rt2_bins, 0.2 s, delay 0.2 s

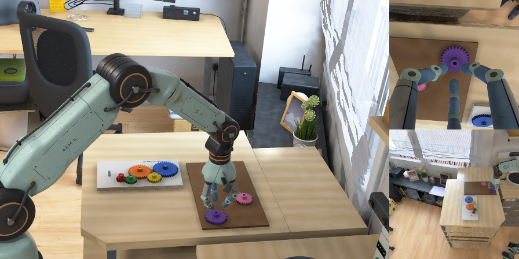R 498 -326 68, 4 -2 -100, -8 100 -3, 26, tips 0 -21 146, 18 10 146, -18 11 147. Base. Camera -734 -706 1042, 81 31 -50, 38 -92 6

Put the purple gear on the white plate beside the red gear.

0 128 128 127 128 128 128 208 128 128 128 128 128 128 128 128 128 128 128 128
